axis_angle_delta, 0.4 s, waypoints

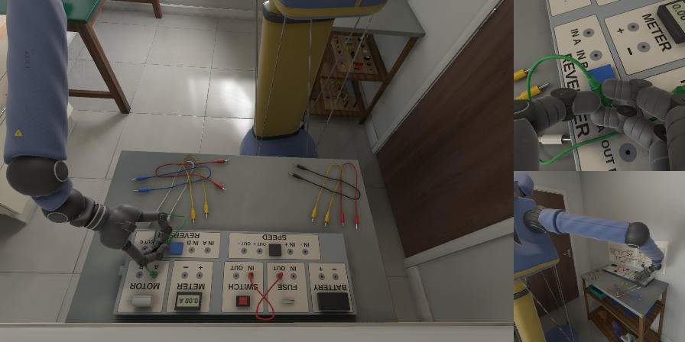R 727 -635 53, 25 65 -72, 85 -50 -15, 0, tips 0 -10 159, 15 11 161, -15 2 158. Base. Camera 961 -482 793, -49 17 -86, 21 97 8

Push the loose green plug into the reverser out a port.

position: 0.0 0.1 -0.5; gripper: 0.1; thumb: 0.0 0.7 -0.5; index: 0.0 -0.8 -0.3; middle: 0.0 -0.1 -0.1
base: 0.0 0.0 0.0
